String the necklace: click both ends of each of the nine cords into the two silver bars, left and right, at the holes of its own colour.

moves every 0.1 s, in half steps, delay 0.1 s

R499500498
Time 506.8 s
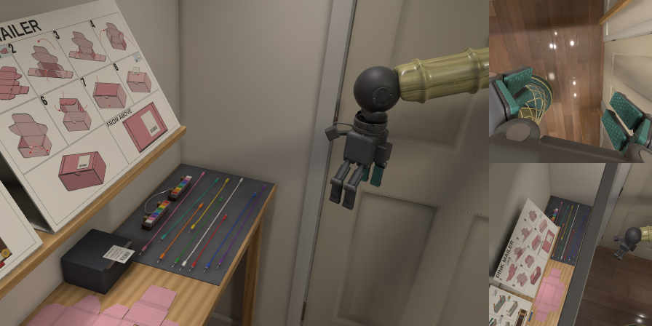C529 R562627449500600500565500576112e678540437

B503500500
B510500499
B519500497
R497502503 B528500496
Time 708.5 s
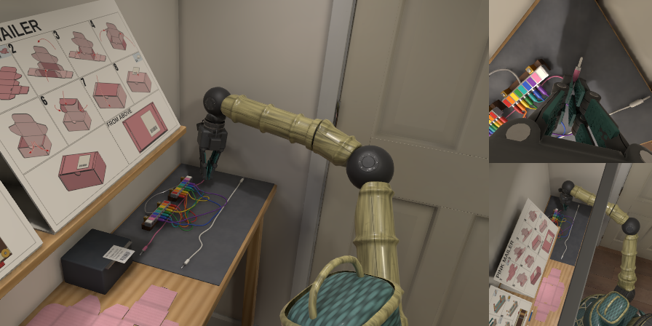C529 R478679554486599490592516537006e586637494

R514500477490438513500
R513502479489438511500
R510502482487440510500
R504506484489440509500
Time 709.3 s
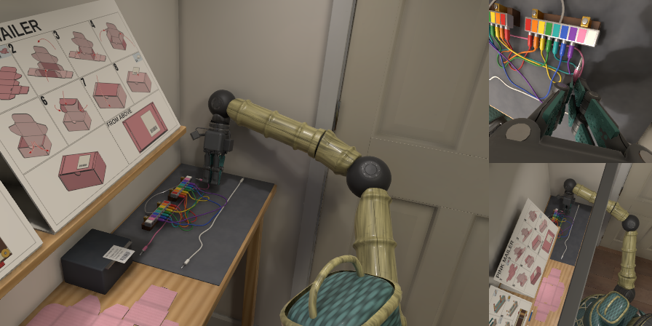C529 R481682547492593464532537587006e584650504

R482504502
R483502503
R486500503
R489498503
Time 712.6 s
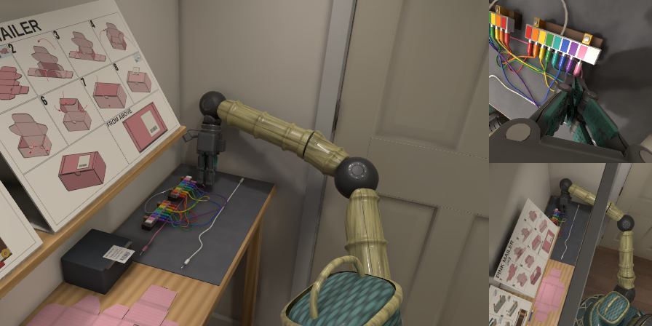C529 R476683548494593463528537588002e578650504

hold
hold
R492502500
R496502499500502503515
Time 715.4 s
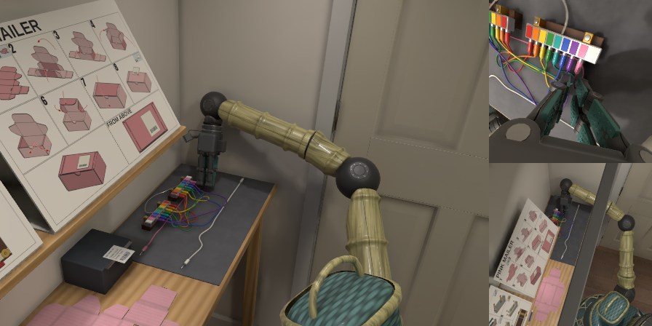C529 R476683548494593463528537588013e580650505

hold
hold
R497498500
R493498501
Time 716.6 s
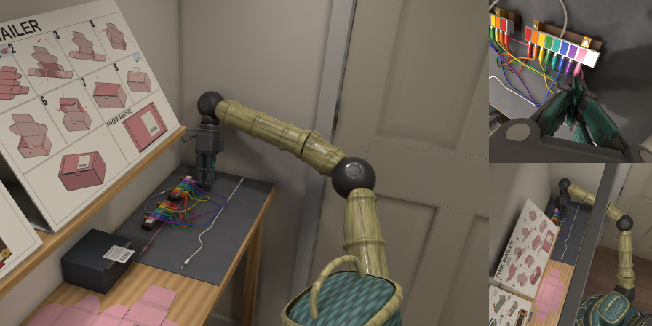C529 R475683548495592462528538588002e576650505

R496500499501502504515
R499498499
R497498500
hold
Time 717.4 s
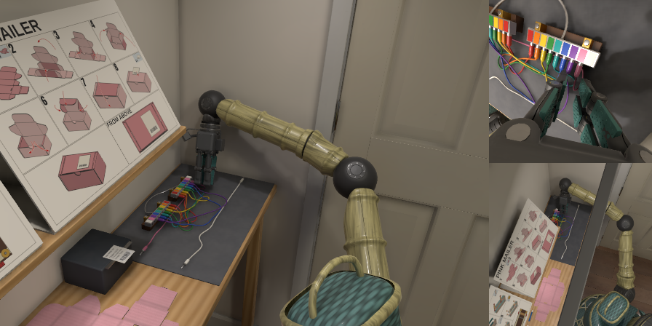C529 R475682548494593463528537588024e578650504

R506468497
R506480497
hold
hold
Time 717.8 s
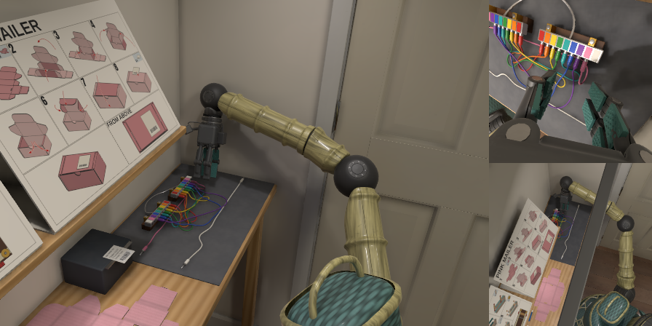C529 R476676548493593463528537589054e577648503

hold
R510498479503492506490
R525496454510482513500e569498498
R540492427517472520500e606498495
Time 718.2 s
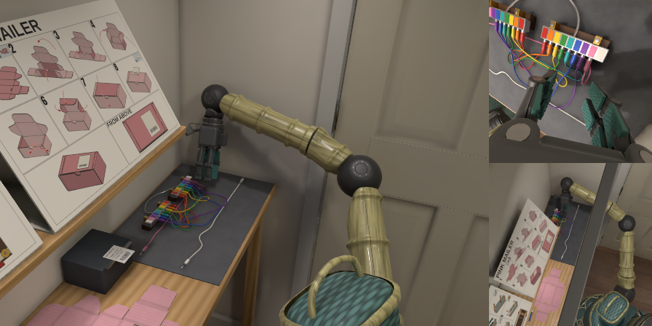C529 R479676543491594466520535591044e585648503

R544494409524462524500e623502489
R541496398530456527500
R531498396533452527500
R516500398536450524500
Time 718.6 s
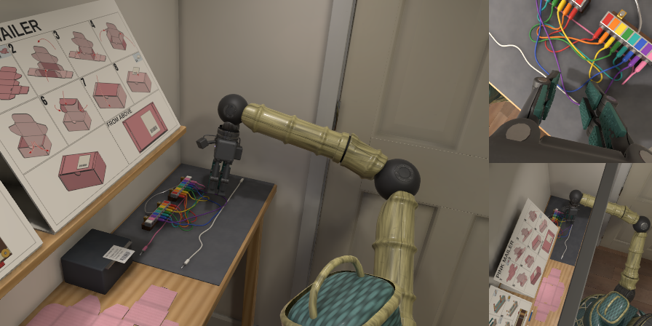C529 R486676525483597480490518598044e604648501

R502500401540450519500
R484500408540448517500e527500490
R468502418540448514500e506496494
R458508428540448511500e493490496
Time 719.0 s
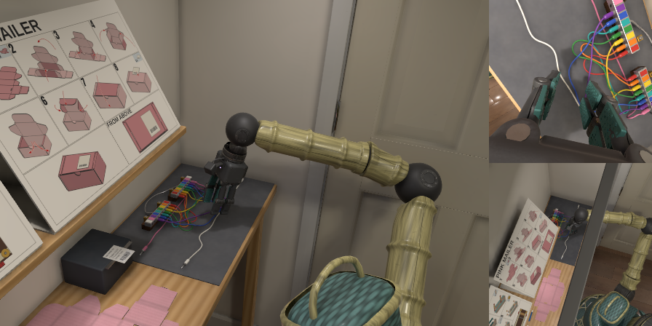C529 R484676502472596503449482584044e617648497

R453508431540446511500
R446512433538446512500
R437516433534450508500
R424520437518464496500e426470495
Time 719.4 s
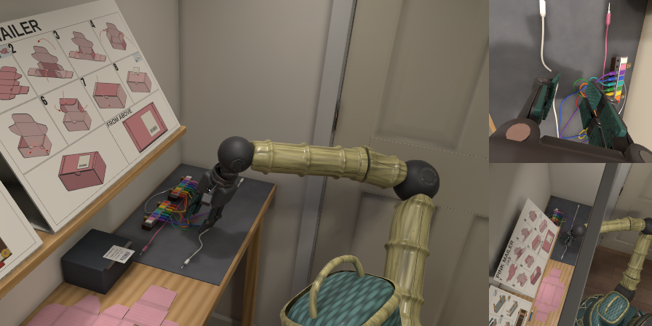C529 R472679487461590517424457549044e612644495

R413524449503480477500e383460491
R416522471490492459500e347456485
R428516488484498448500e339464479
R445512499484500453500e361480482
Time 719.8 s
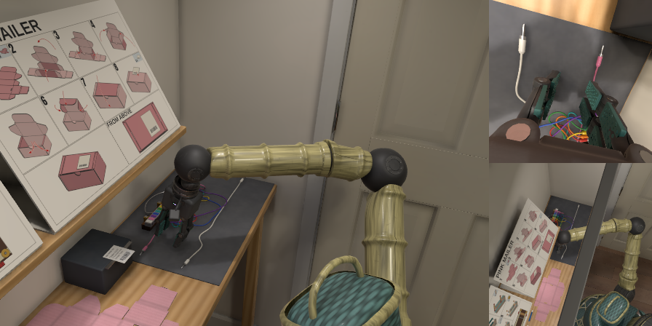C529 R455683480486598510411483542044e582635492

R462508502487500465500e399494486
R484500502494500480500e446498492
R494500500
hold
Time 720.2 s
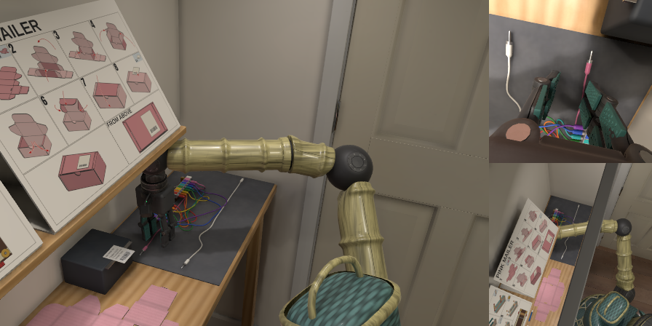C529 R450684481503600504410501543044e568634490

hold
hold
hold
R501500499
R503500500
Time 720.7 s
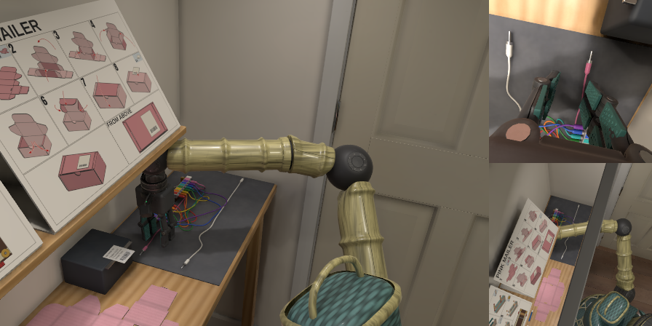C529 R450684481502600505410500543044e568634490

hold
R500500500
hold
hold
R494498497500490500492
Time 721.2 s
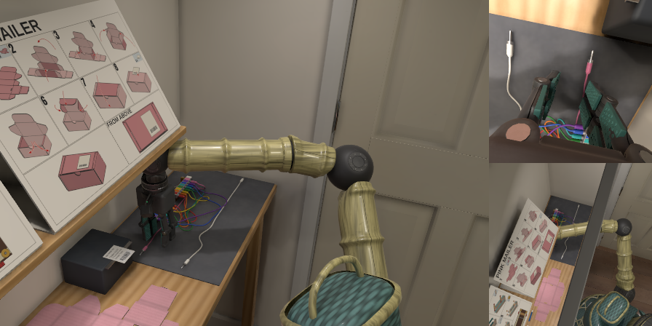C529 R451684481502600505410500543044e568634490

R486498494500480500500
R482500493500474500500
R482502493500476500500
R489502494500486500500
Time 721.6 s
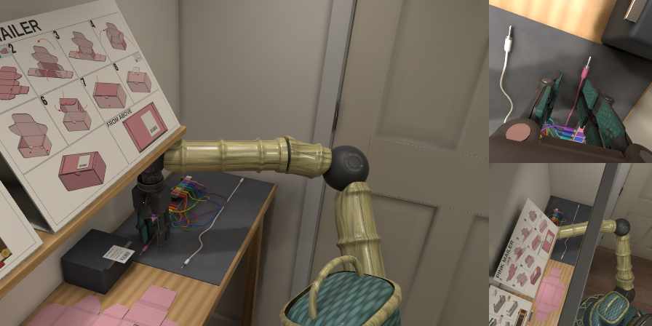C529 R447684480502600505404500527036e565636491

hold
hold
hold
R494500497500504500479
R489500494500508500500
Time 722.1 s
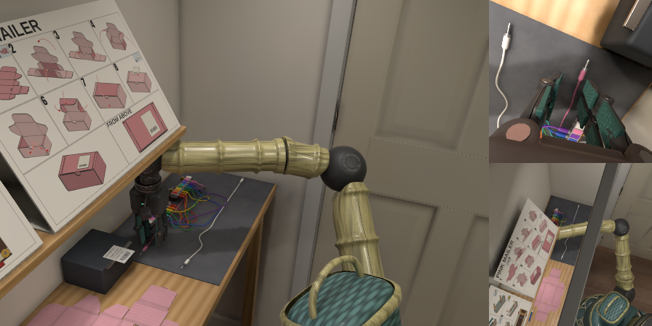C529 R447684479502600505403500525036e564636491

R486502492500510500500
R487504493500512500500
R493510496
R497516497
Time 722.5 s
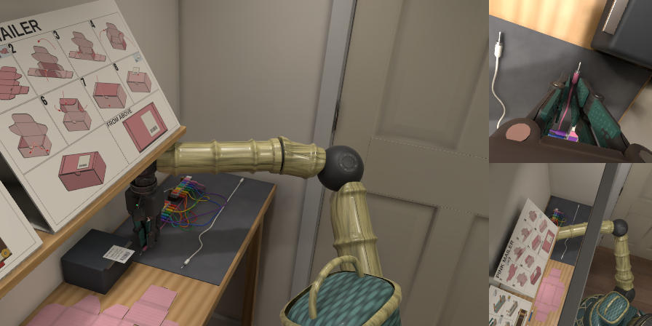C529 R444685478502600505405500532015e562635489

R500516500
R500512500
hold
hold
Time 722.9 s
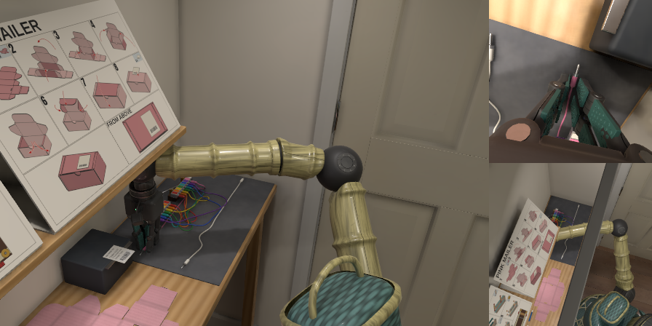C529 R444688478502600505405500533015e562635490

R500502500500500500493
R500502500500500500493
R500502500500500500488
hold
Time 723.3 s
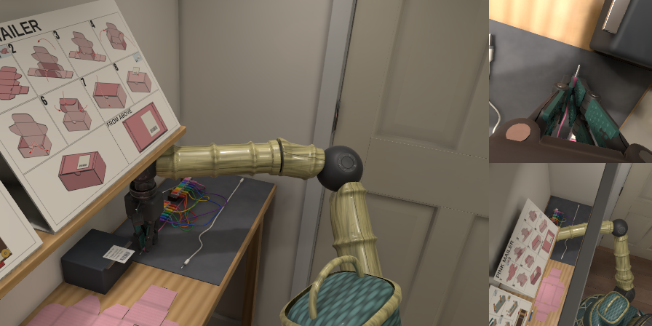C529 R444688478501600505406500533007e562635490

hold
hold
R507490510503504508500e523504508
R516478521507508518500
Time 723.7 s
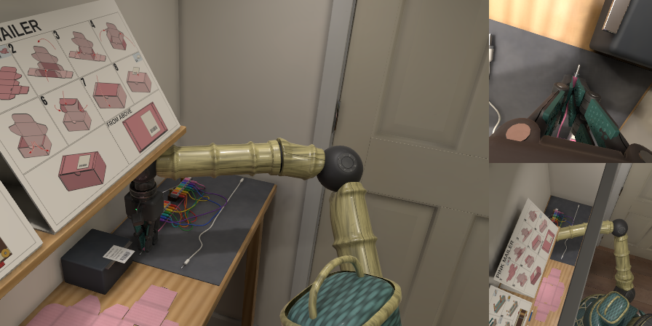C529 R444688478501600505406499533006e562635490

R526474522512522528500
R528478517519536535500
R531484514522542538500e587476479
R530488512523546537500e576472471
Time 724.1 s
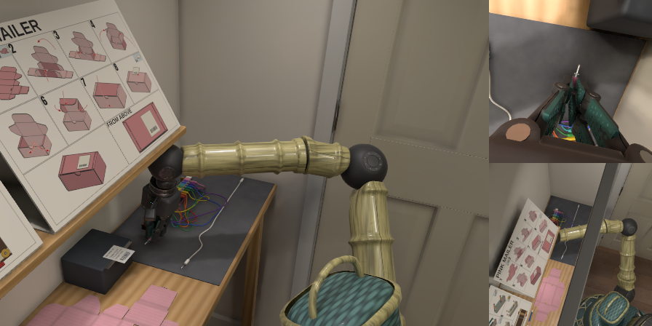C529 R449683482481596518417474549006e576633490

R527494510524548529500e555464458
R526494505526548525500e535454444
R523496505527552521500e512452439
R521496507526554517500e485466458
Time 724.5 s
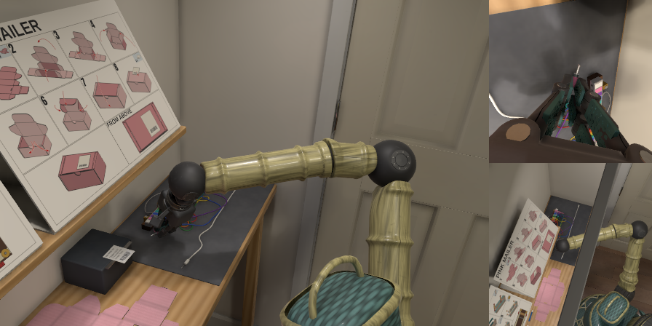C529 R456681485472583547452445568006e590623478

R517498505520558508500e463470461
R514500508513560504500e446464450
R509498506506562500500e434462444
R509498508501564499500e429468447
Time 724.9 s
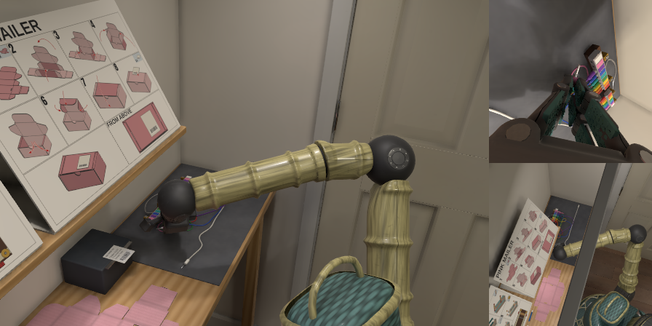C529 R459681486493577564487436576006e580616468

R503504508500564497500e423478453
R499506507501560499500e423486461
R493506510500546500500
R487508510500528500500
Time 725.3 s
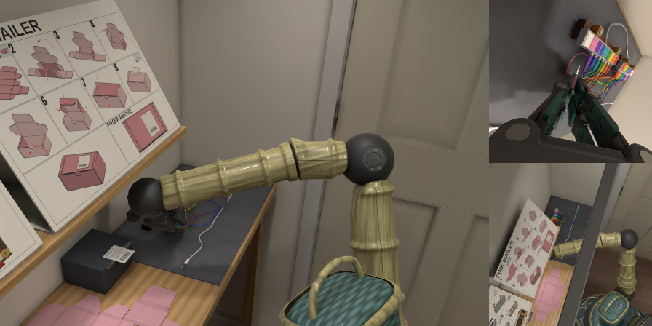C529 R459682489520576561520436574006e565613460

R486508509499514499500
R483506506
R484502504
R486500503
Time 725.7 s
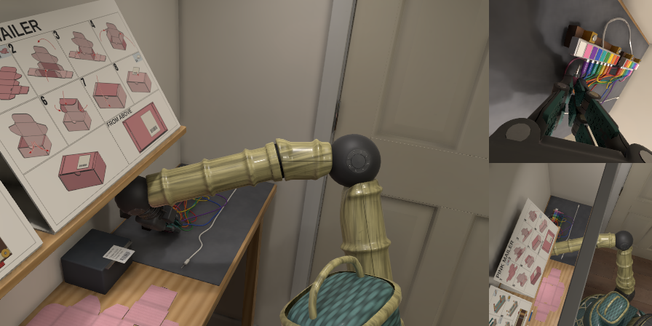C529 R456683490525577559524436573006e559613459

R489500503
R489500503
hold
hold
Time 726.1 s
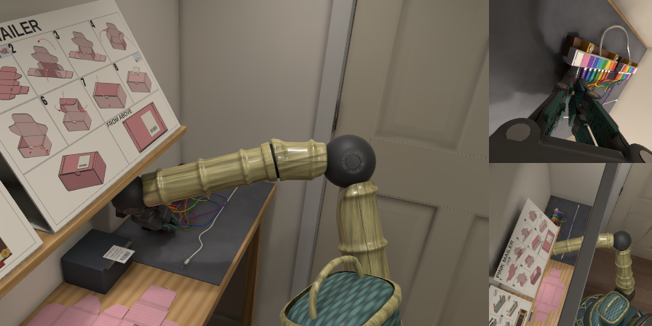C529 R454683491525577559524436573006e557614459

hold
R496500501
R493500501
hold
R500500500500500500510
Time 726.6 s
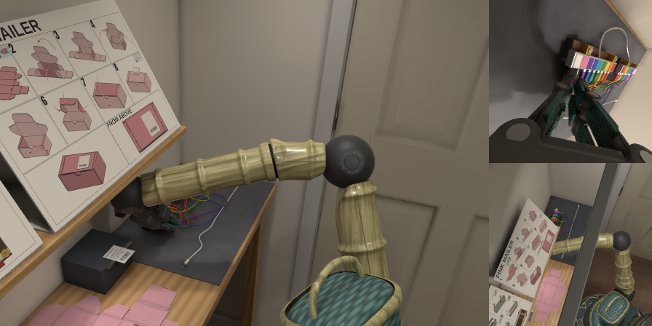C529 R453683491525577559524436573006e557614459

R501500499500498500507
hold
hold
R503500500
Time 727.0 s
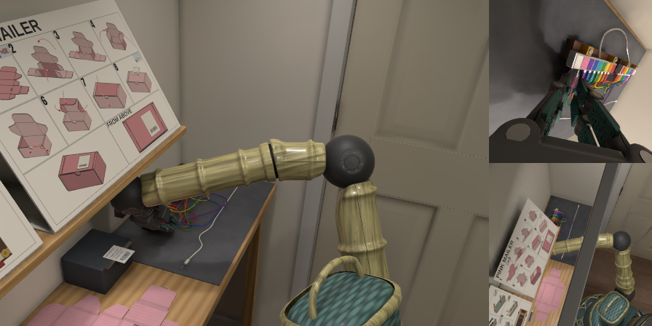C529 R453683491524577560523436573013e557614459

R517500494e517498505
R530500490e528496505
R524500493
R508500497
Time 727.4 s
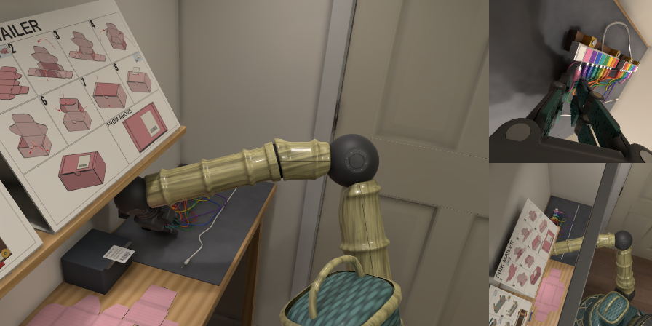C529 R457683490524577560523436573013e560613460

hold
R500498500500502500487
hold
hold
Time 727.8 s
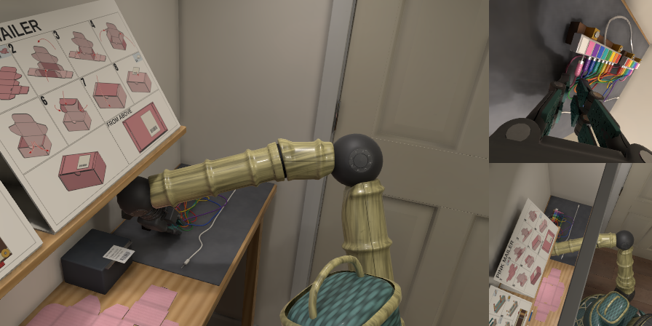C529 R458683490524577559524436573003e561613460

hold
hold
R494500500
R489500503
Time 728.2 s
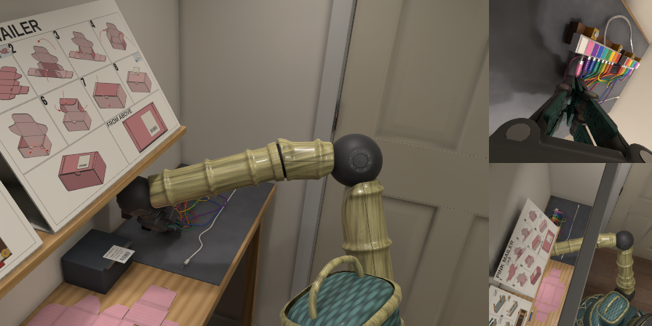C529 R458683490525577559524436573001e561613460

R487500504
R487500504
R484500504
R484500504
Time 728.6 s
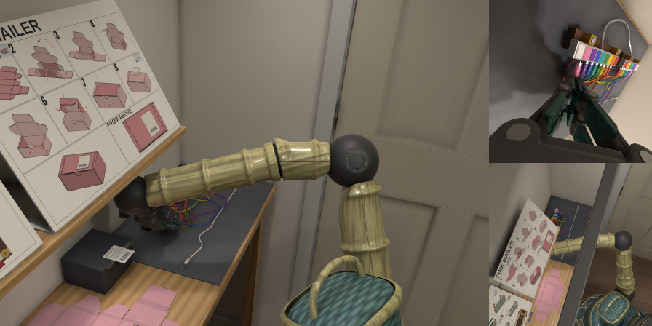C529 R456683490525577559524436573001e558613459

R489500503
hold
hold
R496502501
R500502500500498503515
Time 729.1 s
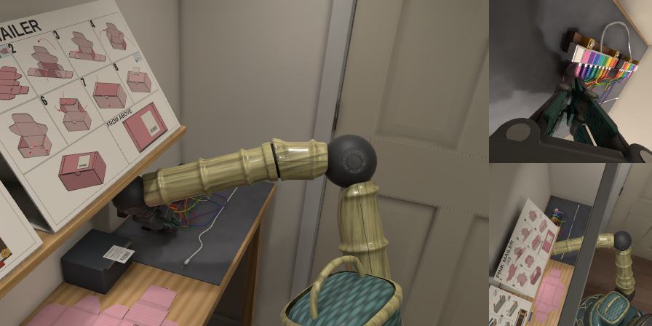C529 R455683490526577559524436573001e558613459

hold
R499500499501498501500
hold
R499498499
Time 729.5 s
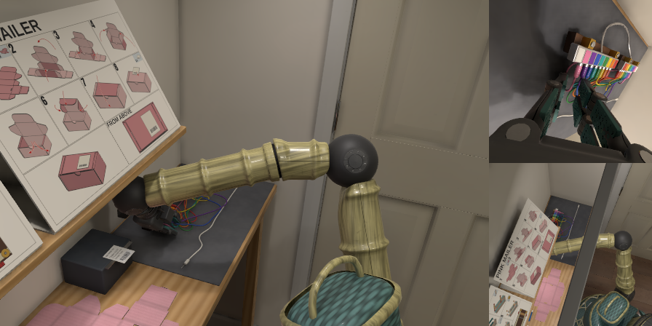C529 R455683490524577560524436573021e559613459

R499490496
R498478490500500500533e503498497
R500470486e506496494
R503472486e507494490
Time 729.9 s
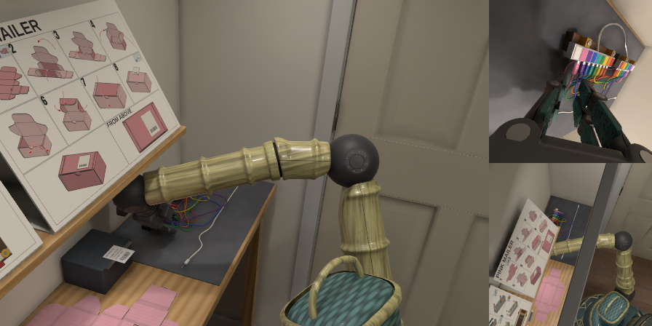C529 R455679489524577559524436573035e559613458

R503482489
hold
hold
hold
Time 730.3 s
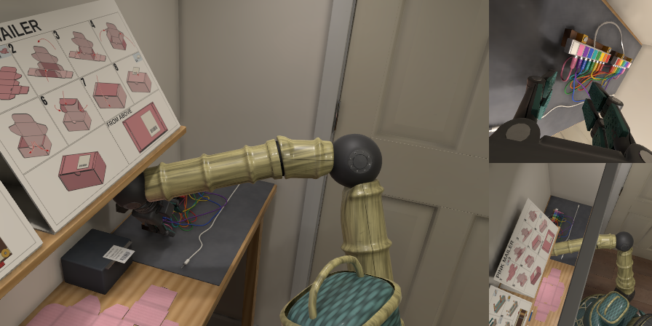C529 R456677487524577560524436573054e560612457

hold
hold
R511496497494486503500
R524492493487472504500
R539492485479456504500e595520557
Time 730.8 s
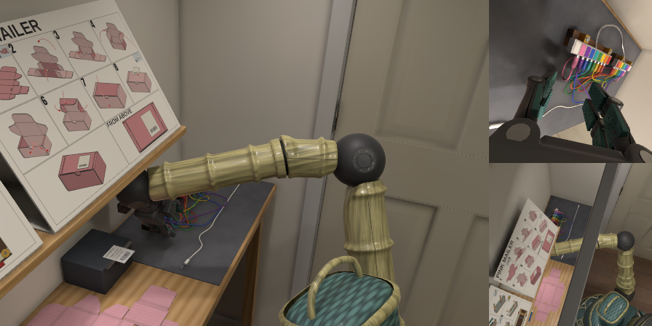C529 R458676487517579558517439578054e567612460

R541496478472442503500e611538578
R541498478469436500500e607550582
R538500476467436499500e591558581
R534504474469436495500e570562574
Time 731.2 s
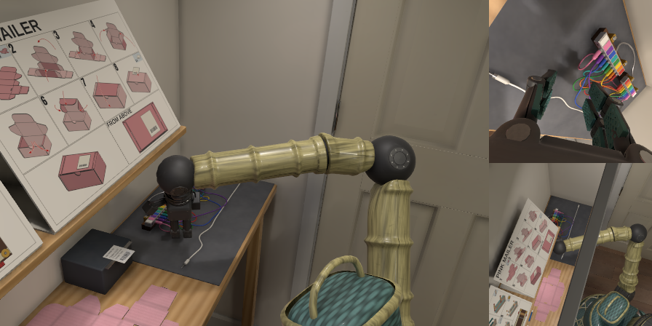C529 R466676482495589545484455588054e584619473

R531506474470436490500e550562569
R525508471472436486500e527558561
R522508471472436483500e509552554
R517510472473436479500e491544547
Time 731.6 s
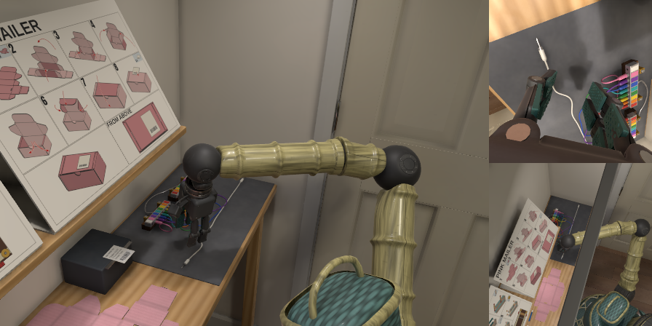C529 R473677476488598517435479573054e597634490

R511514472477438478500e474534538
R504514476483450480500
R501512482489464486500
R498506490494482492500
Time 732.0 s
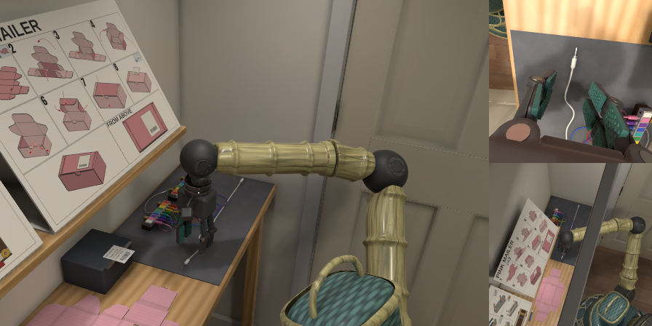C529 R474680471498600501411498545054e591640496

R499502496499494496500
hold
R500500500
hold
hold
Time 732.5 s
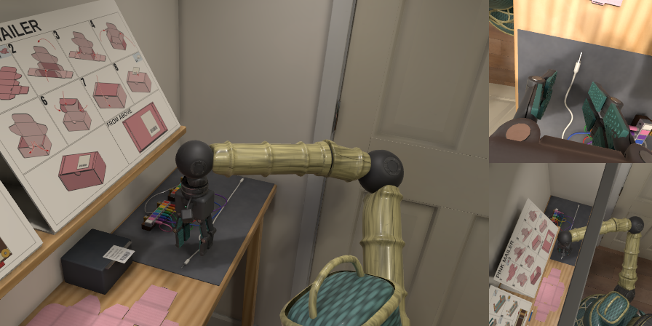C529 R474681470500600500410500543054e590640496

R493506490500500500461
R489514483500498500500
R487520485
R491522489500498500500
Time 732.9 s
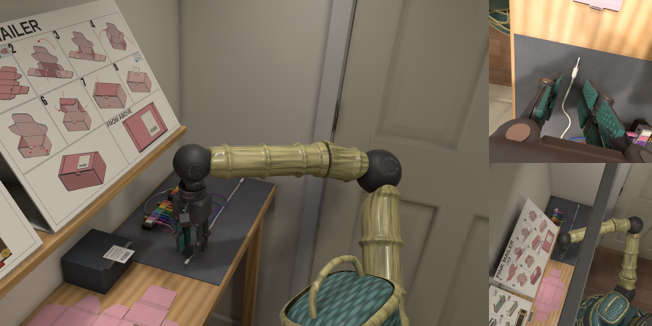C529 R473683468500600500409500542023e589639496

R496522493
R499520499
R500516500
R500510500
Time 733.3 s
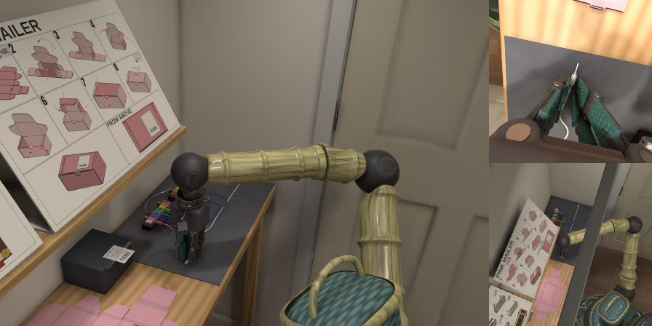C529 R472688467500600500409500542015e588640497

R500504500
R500502500500500500493
R500502500500500500493
R500502500500500500493
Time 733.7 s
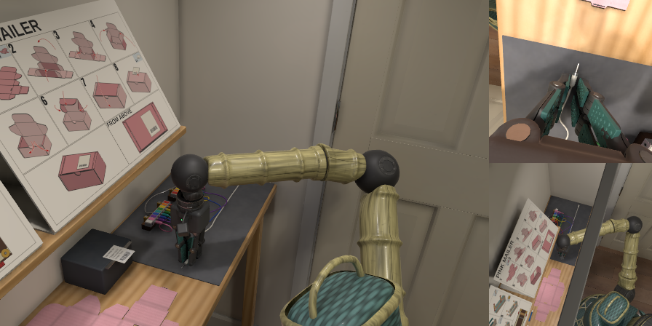C529 R472688467500600500409500542009e588640497

hold
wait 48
R497484506500506503500e503502500
R496468513503516506500e511494494
R497464520509532514500e525484483
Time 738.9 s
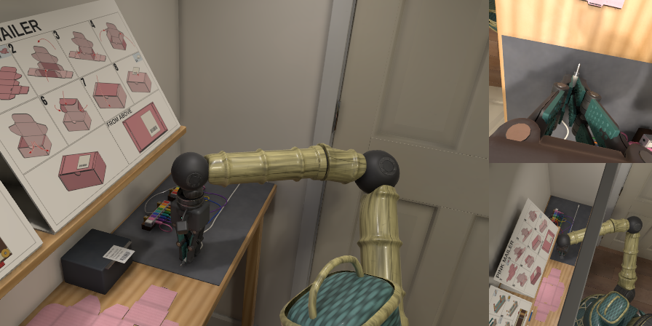C529 R471685469498600501412498547007e589640496

R496472521514548520500e537476474
R496480524519556521500e532470467
R492486526520558520500e524464462
R489490523521558518500e509458456
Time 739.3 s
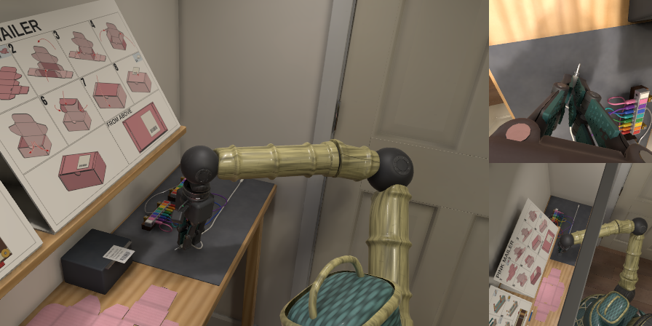C529 R470680474486598517438478576007e595634489

R486494523524558515500e494452449
R483498523527558512500e478448442
R482500521527558510500e461446437
R479504521528558505500e443444430
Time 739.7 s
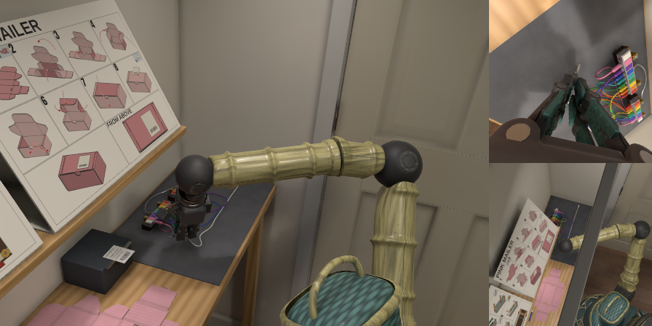C529 R467679479490591540478459588007e591623478

R475506520530558501500e424446426
R469508523530558498500e406452425
R466510523528556497500e396462429
R469514520523542497500
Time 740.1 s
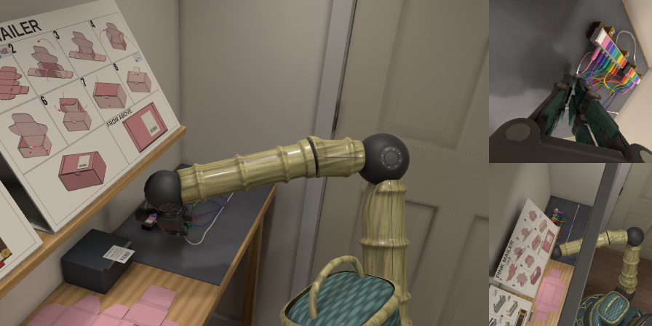C529 R461681484511581558515441579007e572613462

R473516516514526497500
R480510512
R482506507
R484502504500500500500
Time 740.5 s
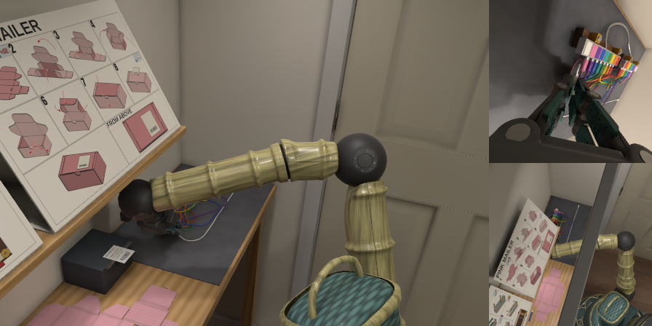C529 R456683487519577561524436573007e562612458

R486502503
R489500503
R489500503
hold
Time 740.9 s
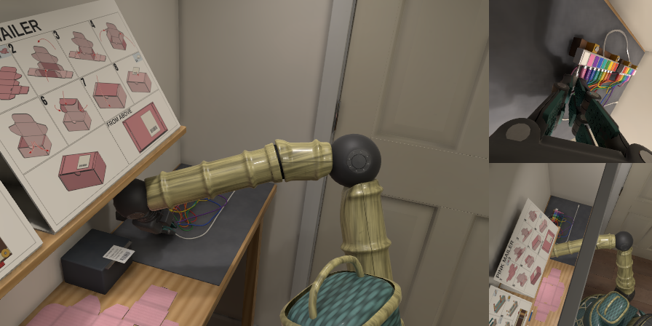C529 R453683488520577561524436573007e559612458

hold
hold
R496500501
R492498503
R493498501
